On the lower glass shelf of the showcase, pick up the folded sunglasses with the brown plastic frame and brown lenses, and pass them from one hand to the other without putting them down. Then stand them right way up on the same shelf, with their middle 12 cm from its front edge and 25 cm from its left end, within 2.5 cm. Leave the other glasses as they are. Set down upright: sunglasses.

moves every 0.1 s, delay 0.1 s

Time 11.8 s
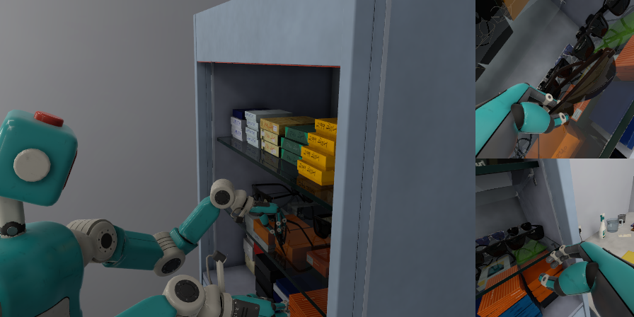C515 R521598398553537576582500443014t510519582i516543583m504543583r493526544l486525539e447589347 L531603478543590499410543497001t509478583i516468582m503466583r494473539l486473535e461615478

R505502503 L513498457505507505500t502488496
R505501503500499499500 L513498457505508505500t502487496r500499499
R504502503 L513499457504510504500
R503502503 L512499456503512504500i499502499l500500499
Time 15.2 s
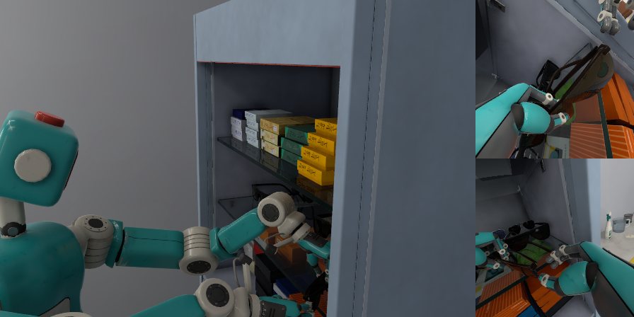C515 R531602402552538576583500444014t510519582i516543583m504543583r493526544l486525539e451590357 L547603425526596492420526554003t509478583i516467583m504464583r494472538l486473534e482602454

Lt501508499i500486500m500492500r500501503l500500502
Lt501504500i500490500m500493500
Lt501501500i500492499
Li500497499l501501502
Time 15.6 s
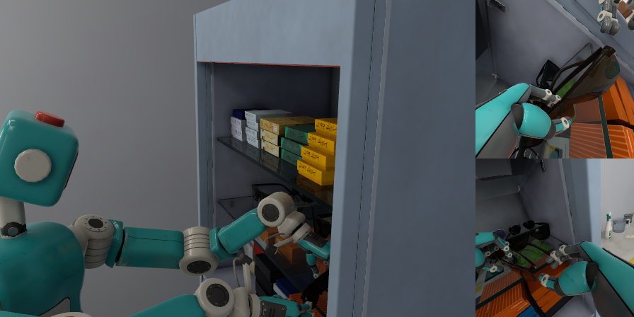C515 R531602402552538576583500444014t510519582i516543583m504543583r493526544l486525539e451590357 L547603425526596492420526554018t510485582i515457583m504456583r494473540l486473536e482602454

Lr500500503l500501503
Lr500500501l500500501
L496496500498501499500r500500501l500500501
L496493500495502497500r500500501l500500501
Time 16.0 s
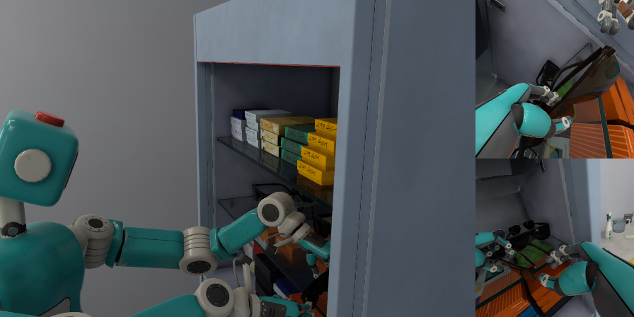C515 R531602402552538576583500444014t510519582i516543583m504543583r493526544l486525539e451590357 L547603425526596492420526554019t510483582i516455583m504455583r494473542l486474538e482602454

L496491500492503495500
L496489501491504494500
L495486502489505493500
L493484502488506492500
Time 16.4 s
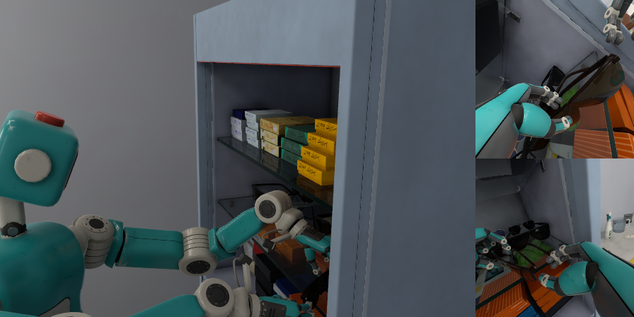C515 R531602402552538576583500444014t510519582i516543583m504543583r493526544l486525539e451590357 L547599426532593480425538555019t510483582i516455583m504455583r494473543l486474539e481604456

L490482503488506492500
L488481505489505492500
L488483505490504493500
L489486504491504494500
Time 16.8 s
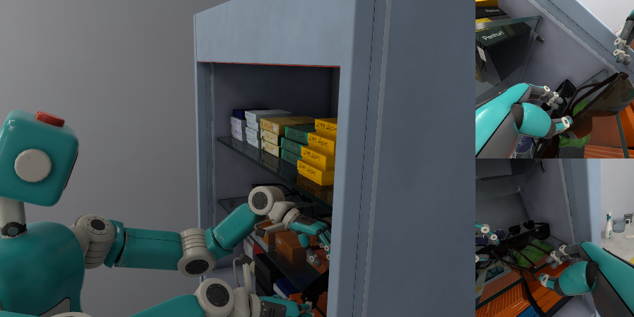C515 R531602402552538577583500444014t510519582i516543583m504543583r493526544l486525539e451590357 L544591427540584462435555552019t510483582i516455583m504455583r494473543l486474539e479606460

L491489503493503496500
L493491502495502497500
hold
hold
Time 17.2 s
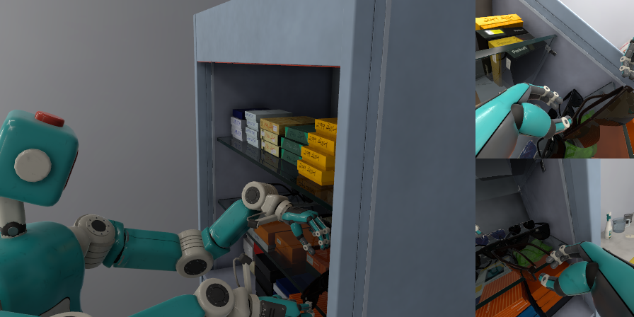C515 R531602402552538577583500444014t510519582i516543583m504543583r493526544l486525539e451590357 L542587428543577453440563549019t510483582i516455583m504455583r494473543l486474539e478607461

hold
R498504506501502499500
R500507512502505498500 L497499500
R501509515502505499500
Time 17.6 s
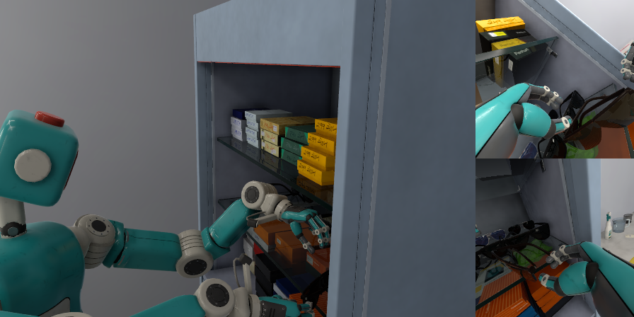C515 R531603404554536576582499442014t510519582i516543583m504543583r493526544l486525539e452592360 L542587428543577453440563549019t510483582i516455583m504455583r494473543l486474539e478607461

R502508514501503499500
R503506511501502499500
R504504508
R502502506
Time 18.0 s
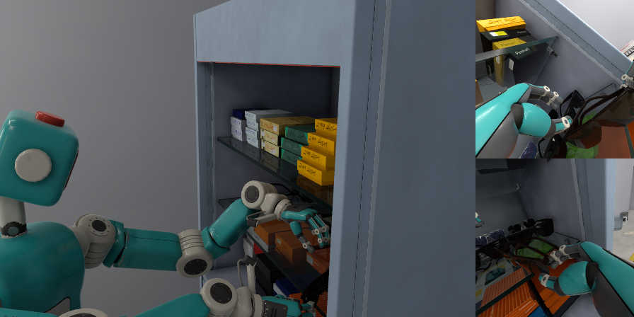C515 R534606410558534574579500438014t510519582i516543583m504543583r493526544l486525539e453595368 L542587428543577453440563549019t510483582i516455583m504455583r494473543l486474539e478607461

R500501504
hold
R496500500
hold
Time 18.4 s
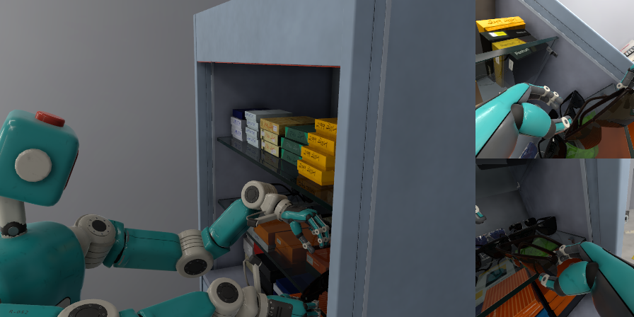C515 R535607411558534574579500438014t510519582i516543583m504543583r493526544l486525539e453595371 L542587428543577453440563549019t510483582i516455583m504455583r494473543l486474539e478607461

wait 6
Rt500505500i500495500m500495500
hold
Rt500505500i500495500m500495500
Rt500505500i500495500m500495500
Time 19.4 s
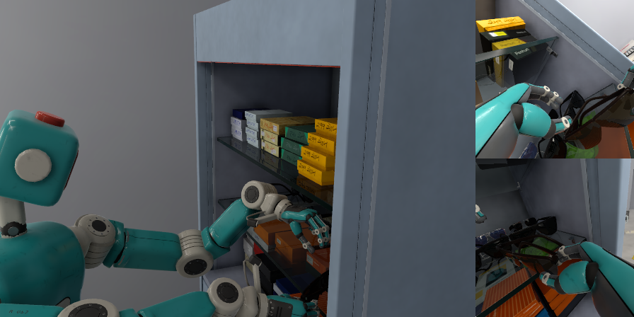C515 R535607412558534574579500438007t510523582i516539583m504539583r493526544l486525539e453595371 L542587428543577453440563549019t510483582i516455583m504455583r494473543l486474539e478607461

Rt500505500i500495500m500495500
Rt500505500i500495500m500494500
Rt500505498i499498499m500498498
R495500499t501511495i499496498m499495497r500500499l501501499
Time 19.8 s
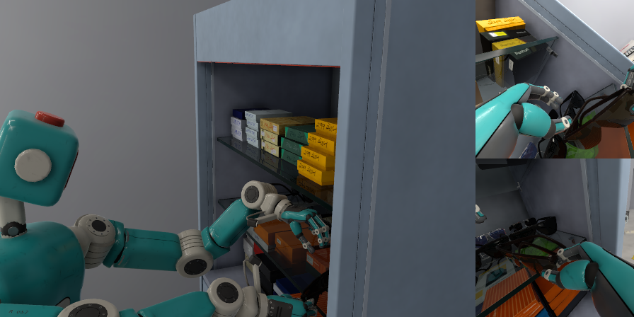C515 R535607412558534574579500438001t510525583i516535583m505536584r493526544l486525539e453595371 L542587428543577453440563549019t510483582i516455583m504455583r494473543l486474539e478607461

Rt502517492i498494496m499493495r500500498l501500498
Rt502518492l501500498
Rt503518492i498493496m499491495r500500498l500500498
R495498498m499491496r500500498
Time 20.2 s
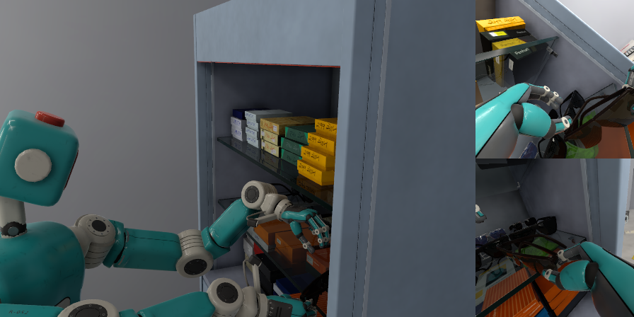C515 R535607412558534574579500438000t509527582i515535582m504536583r493526542l486526537e453595371 L542587428543577453440563549019t510483582i516455583m504455583r494473543l486474539e478607461

R494492498499500501500t503517493l500500498
R494486498498500502500m502491495r500500498
R494483497497500503500
R493484497497500503500
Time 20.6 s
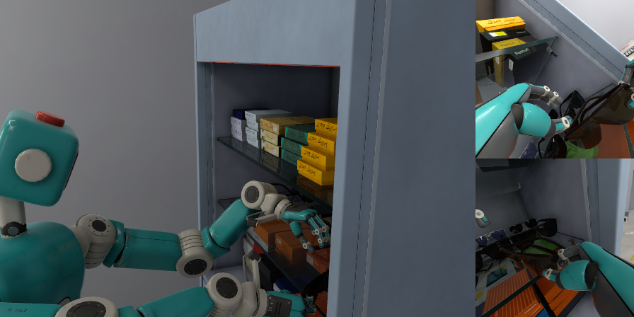C515 R535603411557537573579500438000t510527582i515535583m503535583r493526540l486526535e453591370 L542587428543577453440563549019t510483582i516455583m504455583r494473543l486474539e478607461

R493486497t501517492i499490496m500493496r500501498l500501499
R494489498499500501500
hold
hold
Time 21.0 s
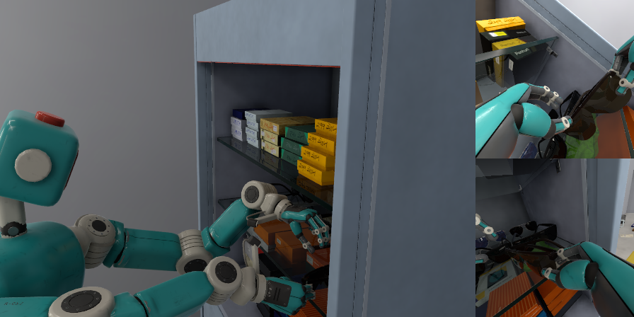C515 R534598410556540572579500438000t511527582i517535583m506535582r493527538l486527534e453588369 L542587428543577453440563549019t510483582i516455583m504455583r494473543l486474539e478607461

R496499499
Ri497492497r500501499l500501500
hold
L499501497501500501500
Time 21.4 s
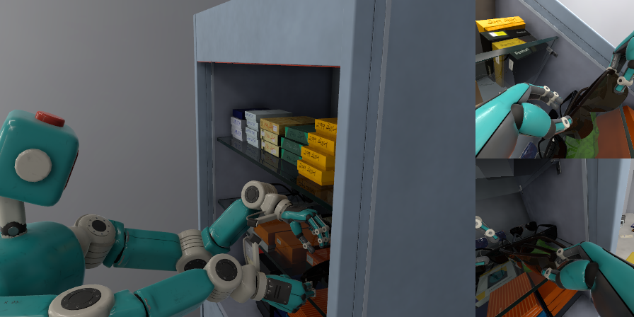C515 R534598410556541572579500438000t511527582i517535583m506535582r494527537l486527534e453588369 L542587428543577453440563549019t510483582i516455583m504455583r494473543l486474539e478607461

L502504495504500502500
L505506493507499503500
L506508492508499504500
L506509493508499505500
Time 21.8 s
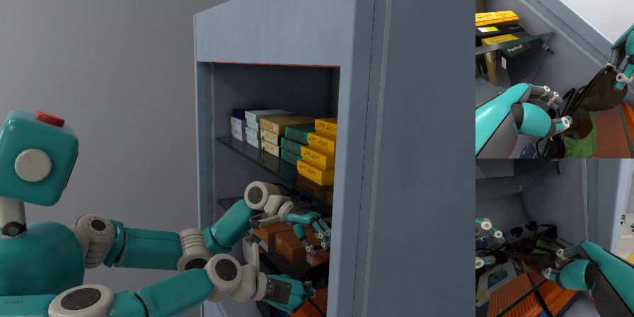C515 R534598410556540572579500438000t511527582i517535583m506535582r494528537l486528534e453588369 L544589427540582459438558553019t510483582i516455583m504455583r494473543l486474539e480605458

L504510495506500506500
L501510496505501507500
L499510497503502507500
Rt502518492i497491496r500501500 L497508498502503507500
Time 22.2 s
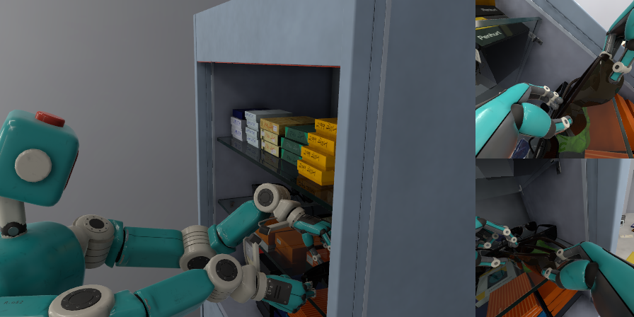C515 R534598410556540572579500438000t511527582i517535583m506535582r494528537l486528534e453588369 L546594425532588466433547558019t510483582i516455583m504455583r494473543l486474539e482602456

L497507498501502506500
L497505498501502504500
L497504499501501503500
L497503499501501502500
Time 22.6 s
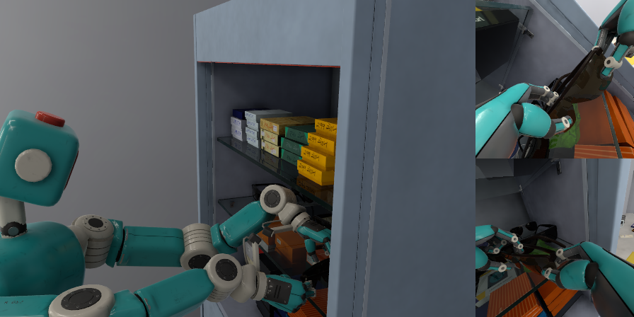C515 R534598410556540572579500438000t511526582i518534583m506535582r494529537l486528534e453588369 L546597424524591466432541561019t510483582i516455583m504455583r494473543l486474539e482601455

hold
hold
hold
Lt500494500i500504500m501506500
Rt503518491
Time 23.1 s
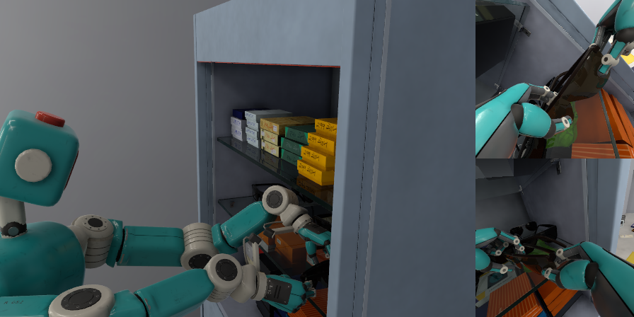C515 R534598410556540572579500438000t511526582i518534583m506535582r494529537l486528534e453588369 L546598424523591467432539561018t510483582i516455583m504455583r494473543l486474539e482600454

Lt500494500i500505500m500506500
Lt500494499i500505500m500506499
Lt500494499i500505500m500506499
Lt500494500i500505500m500506500
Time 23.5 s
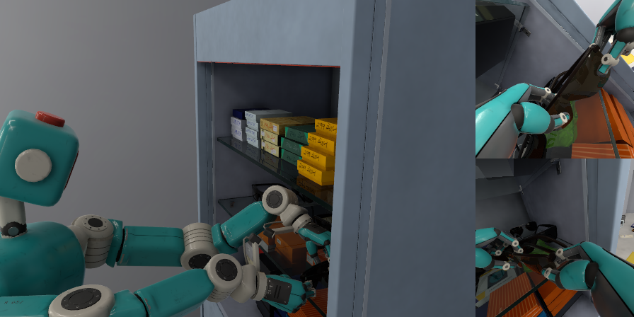C515 R534598410556540572579500438000t511526582i518534583m506535582r494529537l486528534e453588369 L546598424523591467432539561005t510477582i516461583m504463583r494473543l486474539e482600454

Lt500499500i500506500m499500500
Lt500497499m499502499
Lt500490496i499502498m499505497
Lt500488495r500500498l500500498
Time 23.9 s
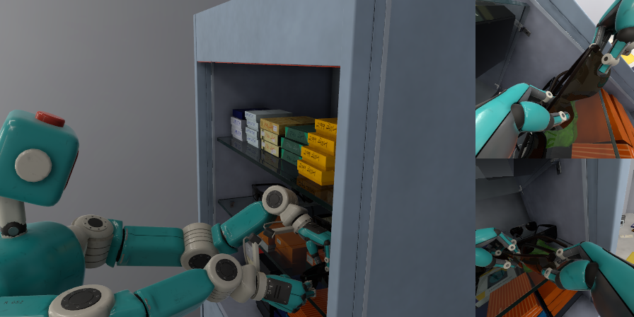C515 R534598410556540572579500438000t511526582i518534583m506535582r494529537l486528534e453588369 L546598424523591467431539561003t510477583i516465583m504464583r494473543l486474539e482600454

Lt500490497i500500499
Rt504518492i495491496m497492497 Lt500492497
Lt500493498r500500498l501500498
Lm500506497
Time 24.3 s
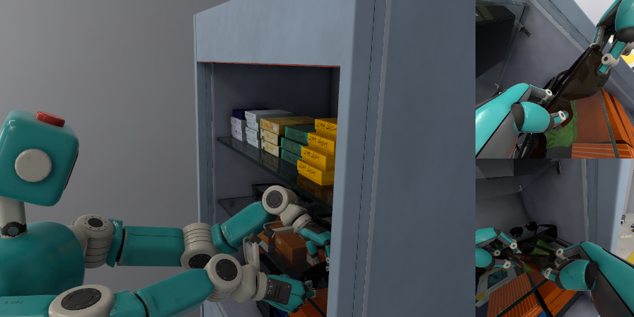C515 R534598410556540572579500438000t511527582i516535583m504535583r494529537l486528534e453588369 L546598424523591467432539561001t510475582i516464583m504464583r494474541l486474537e482600454

Rm501494497
R495500499t503514494i500492496m501495497
Rt501505498i500497499m500498499
Rt500499500i500501500m499501500
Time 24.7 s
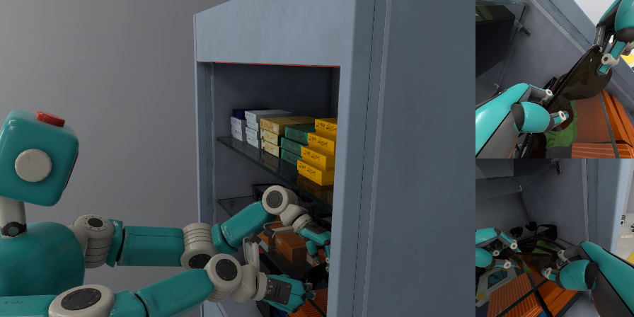C515 R534598410556540572579500438000t511527582i515535583m504535583r494529537l486528534e453588369 L546598424523592467432539561002t510475582i516464583m504464583r494474540l486474536e482600454

Rt500497500i499503500m499503500
Rt500495500i499505500m499505500
Rt500487499i499513499m499513499r500498502l500499502
Rt500490500i501511500m501510500r500499502
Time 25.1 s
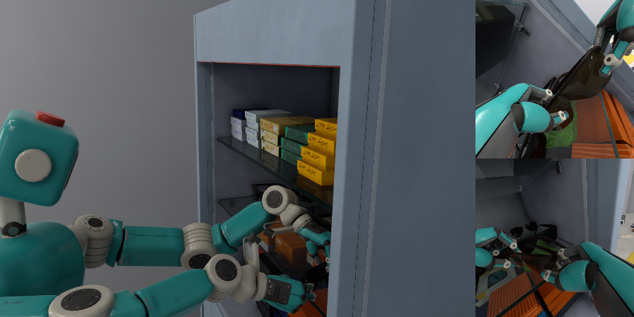C515 R534598410556540572579500438007t510522582i514539583m502539583r494529537l486528534e453588369 L546598424523591467432539561002t510475582i516464583m504464583r494474540l486474536e482600454

Ri501507500r500499504l500499503
Rm502502500
Ri501500500l500500502
R494499498r500499503l501499502 Li499502499r500499499l500499500
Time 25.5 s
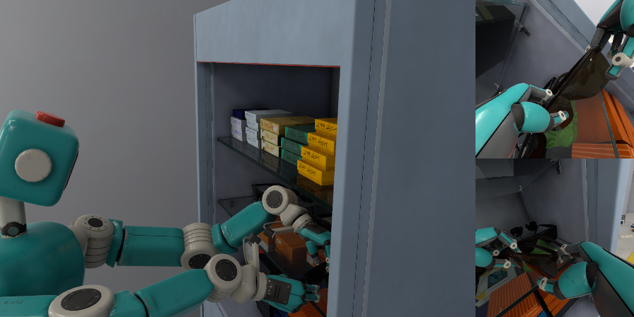C515 R534598410556540572579500438025t510514582i515548583m504548583r494527541l485526537e453588369 L546598424523591467432539561002t510475582i516464583m504464583r494474540l486474536e482600454

R489499493
R483498486 L496499500500499500500
R474496480 L494498506500497499500
R466494477 L491498513499493498500
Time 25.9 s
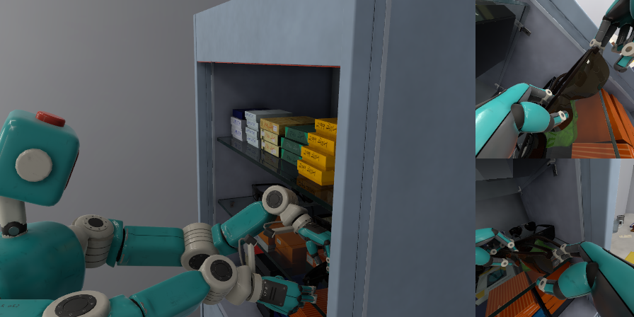C515 R530598407556540572579500438025t510513582i516548583m504548583r494526543l486525539e452588359 L546598425523591467431539561002t510475582i515464583m504464583r494473539l486473536e482601455

R460493478e486495460 L488499523498489497500
R459493481e484492465 L486498530498486496500
R462493485e484495471 L485498534498485496500
R468494487 L485498536498484496500
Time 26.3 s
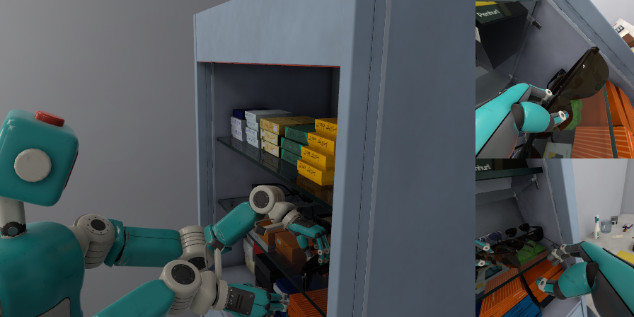C515 R515595398557540572579500438025t510513582i516548583m504548583r494526544l486525539e445585343 L542597435533589469424544548002t510475582i515464583m504464583r494473539l486473536e476607465

R475495489 L485498538498483496500
R481497491 L484499539498483496500
R489498495 L483499541499483496500
R495499498 L482499544500484497500
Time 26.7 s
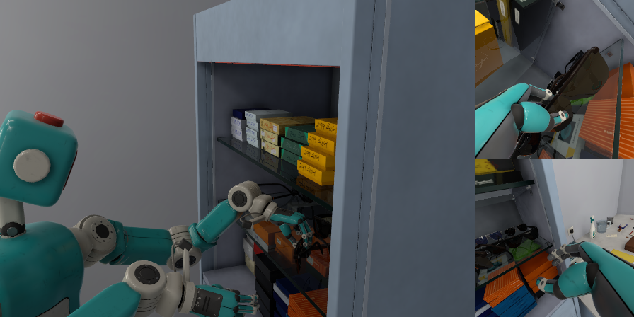C515 R506593394556540572579500438025t510513582i516548583m504548583r494526544l486525539e441585337 L537597451544586476418550527002t510475582i515464583m504464583r494473539l486473536e467611476

L482500546500485498500t500491497i499503499
L482501546500486499500t500490496l500500499
L483502546500487499500t500489496i499504499
L483502546500487499500m500506497r499499499
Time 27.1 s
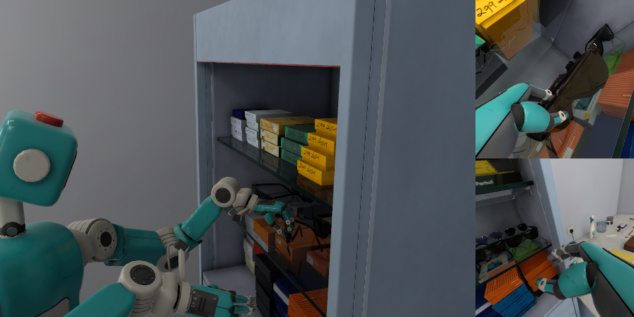C515 R506593394556540572579500438025t510513582i516548583m504548583r494526544l486525539e441585337 L530597471551585486415552509001t510475582i515464583m504464583r494473539l486473535e460615479

L483502546500487499500t500490497
L483501546500487500500
L485502546500486500500
L488502545500485500500
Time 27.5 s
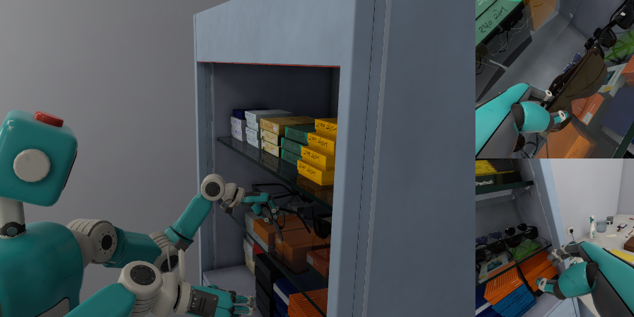C515 R506593394556540572579500438025t510513582i516548583m504548583r494526544l486525539e441585337 L524597491554584495416553493000t510475583i515464583m505465583r493472538l486473535e456616481

L496502539500485500500
L504502532500485501500
L510502523500486502500
L514502517500487502500
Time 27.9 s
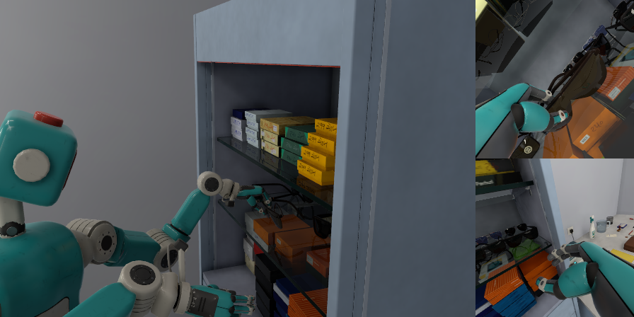C515 R506593394556540572579500438025t510513582i516548583m504548583r494526544l486525539e441585337 L524599507553585507419553475000t510475583i515464583m505465583r493472538l486473535e457613482

L514501512500489501500
L512501510500490501500t499491497i500502499
L510501507500492501500t499492497
L508500506500493501500t499493497i500501499m498505498
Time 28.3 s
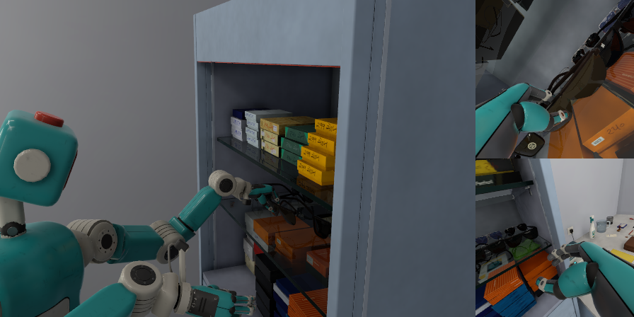C515 R506593394556540572579500438025t510513582i516548583m504548583r494526544l486525539e441585337 L530600512549586514422551462001t510475583i515464583m505465583r493472538l486473535e459609483

L505500505499495501500r500501501
L503500504500496500500
Ll500500501
hold
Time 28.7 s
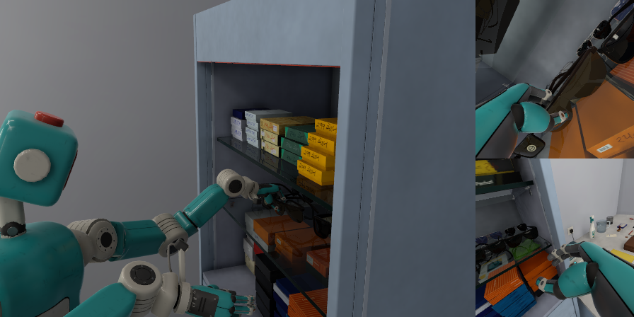C515 R506593394556540572579500438025t510513582i516548583m504548583r494526544l486525539e441585337 L534600515547586518425550457001t510475582i515464582m504464583r493473539l486473535e461606483

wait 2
Lt499492497m500506497
hold
R500499499
Lt499491497
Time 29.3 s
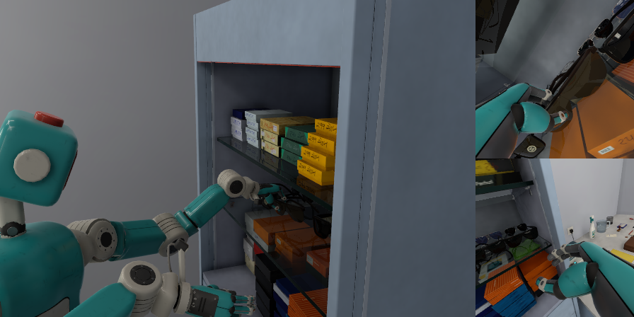C515 R506593394556540572579500438025t510513582i516548583m504548583r494526544l486525539e441585337 L534600515547586518425550457001t510475582i515464582m504465583r493473539l486473536e461606483

Lr500500499l501500499
hold
Li500502500
hold
L497500499500500501500r500499500
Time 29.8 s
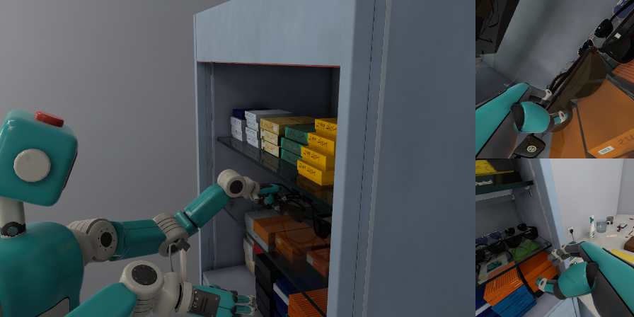C515 R507593394556540572579500438025t510513582i516548583m504548583r494526544l486525539e441585337 L534600515547586518425550457001t510475582i515464583m504465583r493473539l486473535e461606483

L498501499500502503500m500507496
L498502498500504504500t499490496
L497503498500505505500r500500499
L497503499500504505500
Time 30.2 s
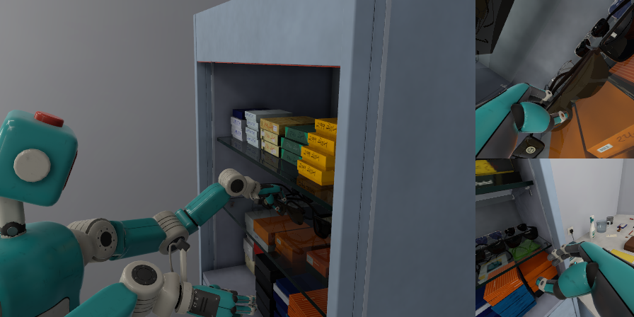C515 R507593394556540572579500438025t510513582i516548583m504548583r494526544l486525539e441585337 L534601515544588516421546460000t510475582i515465583m505465583r493472539l486473535e461604483

L497503499500503505500
L497503499499502505500
L497503499498501504500
L497502499498501503500
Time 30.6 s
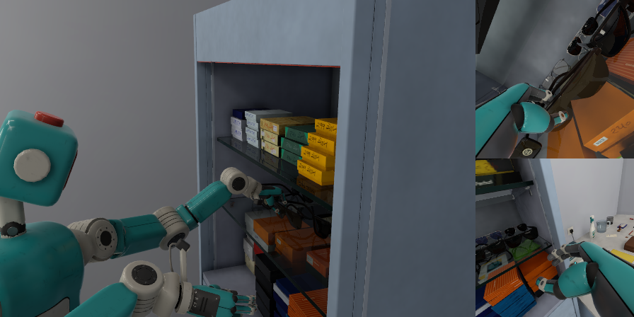C515 R507593394556540572579500438025t510513582i516548583m504548583r494526544l486525539e441585337 L534603515538592513416540462000t510475582i515465583m505465583r493472538l486473535e461601484

L497502499499500503500
hold
L496500498
hold
